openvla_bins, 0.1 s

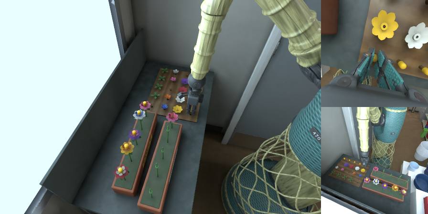R 174 19 1093, 1 63 77, 27 -75 61, 12. Base. Camera 912, -2 -63 -78

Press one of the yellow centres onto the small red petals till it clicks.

128 128 128 128 128 128 0 128 128 128
